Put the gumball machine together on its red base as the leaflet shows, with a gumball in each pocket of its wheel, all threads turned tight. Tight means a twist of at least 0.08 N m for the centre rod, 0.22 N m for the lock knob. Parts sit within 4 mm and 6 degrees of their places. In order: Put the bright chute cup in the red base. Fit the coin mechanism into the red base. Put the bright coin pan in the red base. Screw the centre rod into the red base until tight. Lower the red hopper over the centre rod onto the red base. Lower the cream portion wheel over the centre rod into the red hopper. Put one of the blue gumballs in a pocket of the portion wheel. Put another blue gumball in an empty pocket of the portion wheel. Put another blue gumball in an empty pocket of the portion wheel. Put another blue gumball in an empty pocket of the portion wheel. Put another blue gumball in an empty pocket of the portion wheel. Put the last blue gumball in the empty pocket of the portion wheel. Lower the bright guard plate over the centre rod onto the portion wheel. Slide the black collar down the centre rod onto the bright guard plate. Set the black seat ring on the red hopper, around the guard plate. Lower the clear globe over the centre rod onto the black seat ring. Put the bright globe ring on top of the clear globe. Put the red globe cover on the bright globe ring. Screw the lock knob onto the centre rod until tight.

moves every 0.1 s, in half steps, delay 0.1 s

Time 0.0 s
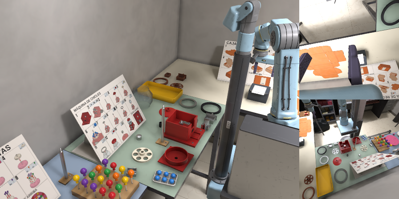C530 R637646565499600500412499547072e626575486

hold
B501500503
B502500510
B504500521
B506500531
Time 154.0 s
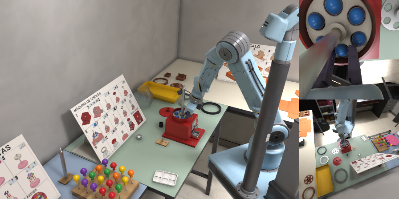C530 R554699548475596510541501591025e581587494

hold
R504488500
R508472503500498500512
R512454521503486506500
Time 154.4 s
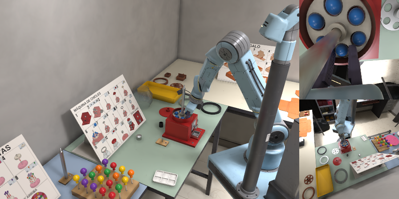C530 R554698548475596510541501591025e582586493

R512450543503474510500
R510460565503468514500e528492544
R507476576503464516500e509506559
R504494574504462518500e498516574
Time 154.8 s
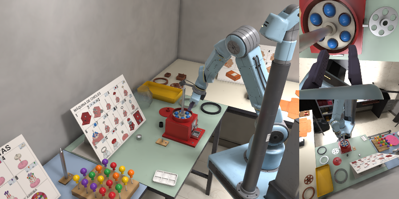C530 R556689557467594508525501597037e590583498

R506516568502462518500
R504532564500462518500
R503552556500460518500
R506576550498454522500
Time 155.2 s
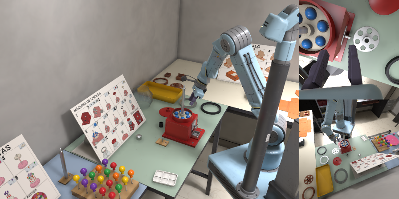C530 R557691572454589497496501600037e588588517

R503590540494452523500
R503592532494452521500
R504580522494460519500
R503558516495472512500
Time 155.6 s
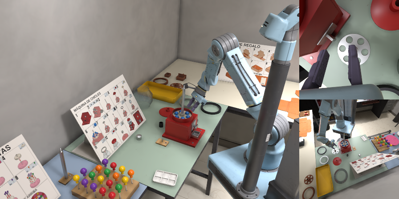C530 R558709581445580476461501592037e586604543

R503532508497482506500
R500512502
hold
hold
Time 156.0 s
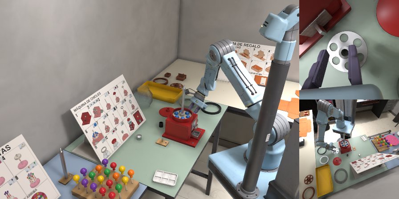C530 R558717583444576466448501586037e587613553

R500502500
R500514500
R500528502
R500534502
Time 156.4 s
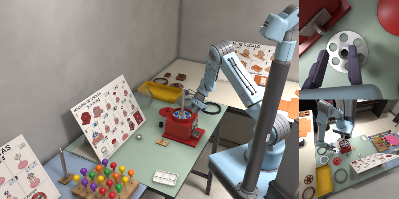C530 R558719583444576466448500586037e587614554

R502534500
R502524498e491518509
R502516498500500502500e492512505
R502508498
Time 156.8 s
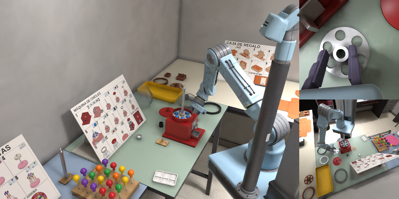C530 R559726583444576466448500586037e586619557

R502502500
hold
R500500500500500500463
R500500500
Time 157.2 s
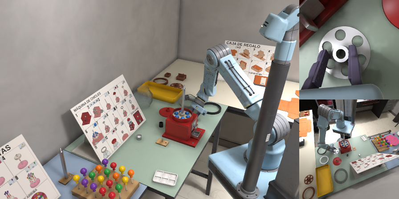C530 R559726583444575466448500586037e585619557

hold
hold
hold
hold
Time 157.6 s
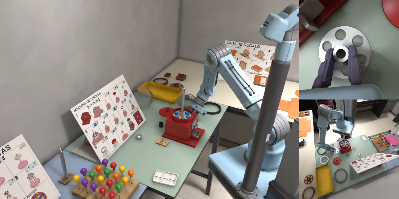C530 R559726583444575466448500586024e585619557

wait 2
R500488500
R500476500
R500470500
R500474500
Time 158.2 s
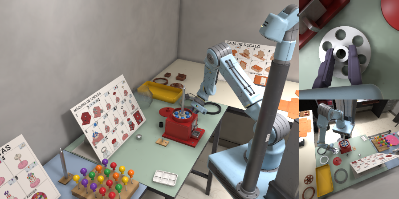C530 R559724583444575466449500586024e586618556

R500484500
R500494500
hold
hold
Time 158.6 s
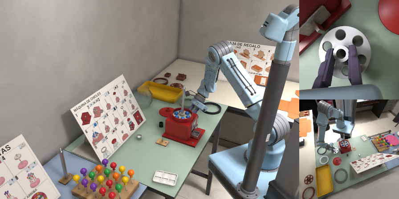C530 R559720583444575466448500586024e587615554

R500480496500494500500
R497456494500486500500
R497426490500478500500
R495404486500472500500
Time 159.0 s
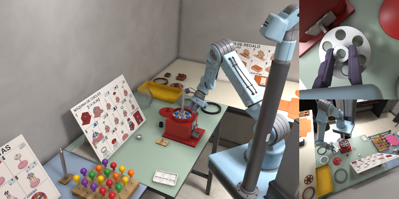C530 R559713582446575462442500582024e588612553

R495390484500468500500
R495382484500464500500
R497380484500462500500
R495380484498462500500
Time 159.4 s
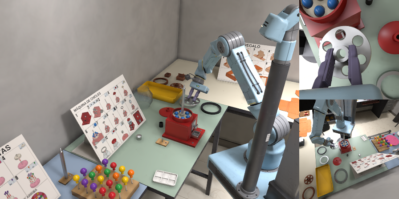C530 R558689579457576451424499565024e593600544

R494378482498462500500
R494380480500464500500
R490380473500462500500
R483390463498462500500
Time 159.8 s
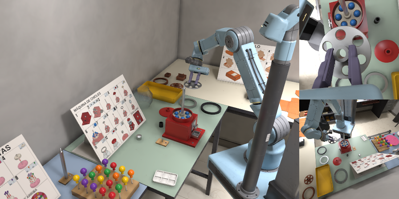C530 R557662575473576441409500541024e599593537

R469414442498462502500
R457442421498462502500
R452480410498464500500
R454512416500470500500
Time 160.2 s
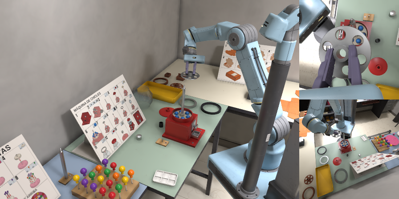C530 R550646560491576436401499514024e600588530

R464520435500476500500
R476518456500484500500e478502482
R488512479500492500500
hold
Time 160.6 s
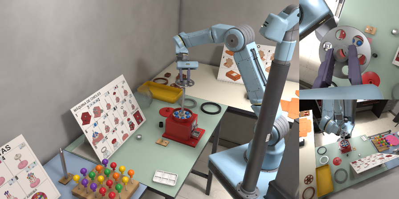C530 R543650548501576435400499498024e595588524

hold
hold
R500508500
R500518500498500502500
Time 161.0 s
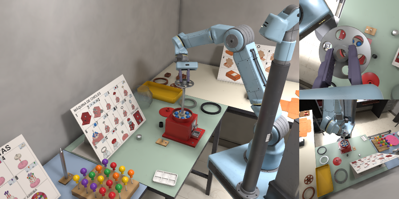C530 R543650547501576435400499497024e595588524

R500526500
R500528502
R500528500
R500530500
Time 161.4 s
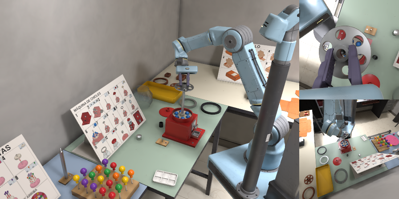C530 R543656548500575434400498497024e594589525

R502536500
R500542500
R500558500
R500574500
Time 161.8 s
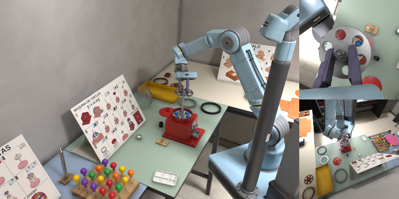C530 R543665547500575434400498497024e591590526

R500580500
R500580500
R500572500
R500562500
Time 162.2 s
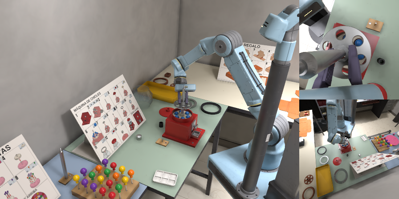C530 R543682548501575434400498497024e586596531

R500546500
R500530500
R500522500
R500518500
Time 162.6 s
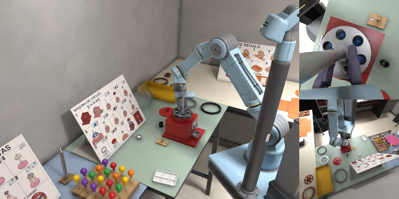C530 R543692547500575434400498497024e582600534

R500512500
hold
hold
R500500500500500500510
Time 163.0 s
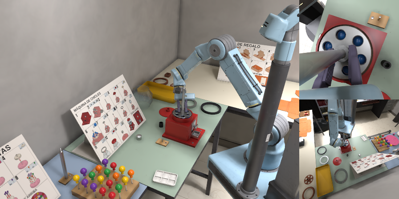C530 R543694547500575434400498497024e581601535

hold
hold
hold
hold
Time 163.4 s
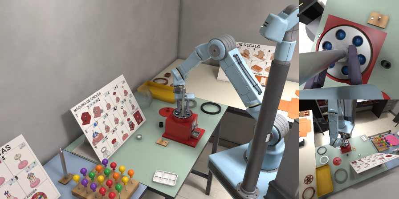C530 R543694548501575434400498497034e581601535

R498500500
R496500500
hold
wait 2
R499486510
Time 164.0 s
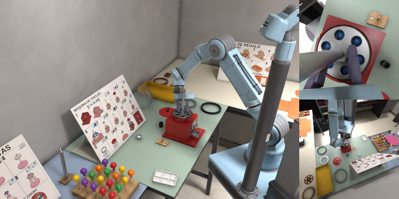C530 R542694548501575434400498497034e581602535

R498472522
R497462534500496500500
R495462539500490500500
R487476533500474500500
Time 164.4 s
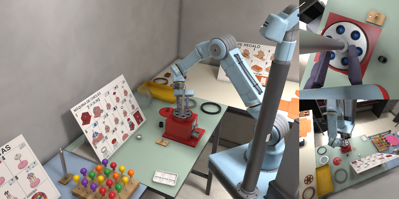C530 R542688552501576435400499496034e583601536

R478492526500456500500
R472506523500446500500
R472514521500444500500
R473520516500446500500
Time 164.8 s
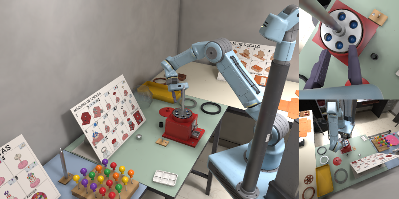C530 R538685559520576438405499468034e578608541

R475524512500446500500
R477528510500446500500
R479530508500446500500
R480534506502444500500
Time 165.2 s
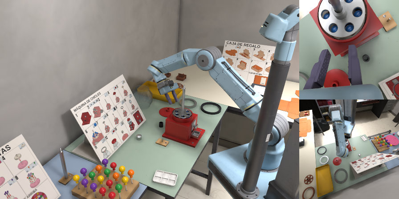C530 R532690562543576451427498432034e569619542

R482534504502446500500
R484536503500446500500
R486538503500446500500
R486536501502446502500
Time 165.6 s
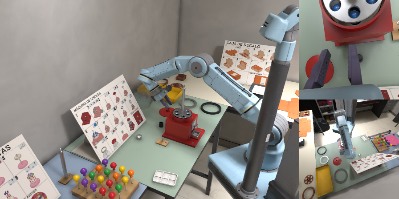C530 R528698563559576474461499408034e561625539

R488536499500446502500
R488538497500446500500
R488540497502444500500
R488538497502444502500
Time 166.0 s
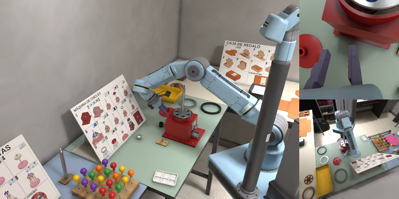C530 R525706563565576500501499400034e557627534

R488536497500446502500
R488534497500450500500
R490532497500456500500
R494518497500474502500
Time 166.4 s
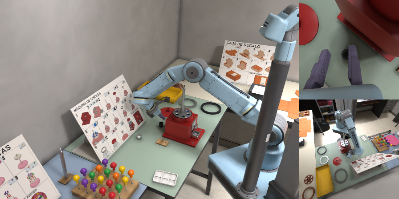C530 R522715563559577526541499409034e554627530

hold
hold
R502500500500500500500
hold
